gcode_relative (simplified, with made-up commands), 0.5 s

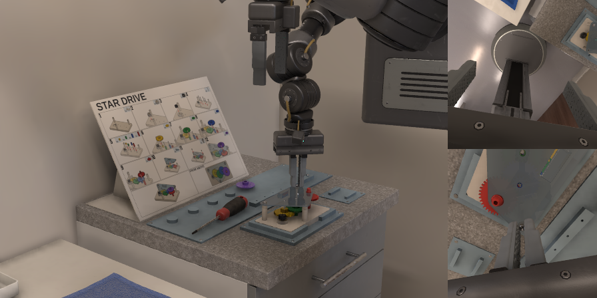R 359 -322 69, 0 -1 -100, 89 46 0, 7. L 315 38 394, 0 0 -100, 0 -100 0, 110. Camera -27 1119 593, 35 -89 -29, -93 -37 0

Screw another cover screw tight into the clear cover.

T1 G91 G1 X-0.1 Y0.1 Z0.0 A0.2 B-0.1 C-63.6 S0.4
